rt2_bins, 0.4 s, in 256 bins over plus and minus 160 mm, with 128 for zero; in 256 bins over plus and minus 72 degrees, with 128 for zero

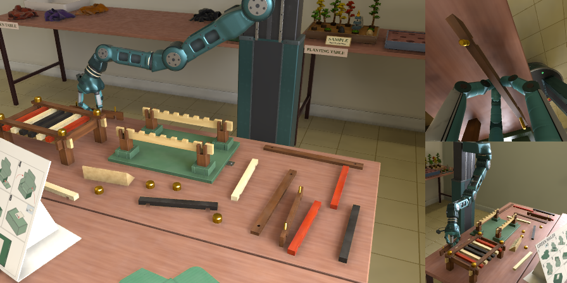R 241 -595 783, 0 0 -100, -56 83 0, 8, tips 0 -10 150, 15 9 152, -8 5 149. Base. Camera 1479 405 1466, -82 -33 -47, -38 93 0

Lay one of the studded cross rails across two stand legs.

0 128 128 164 128 128 128 255 128 128 128 128 128 128 128 128 128 128 128 128
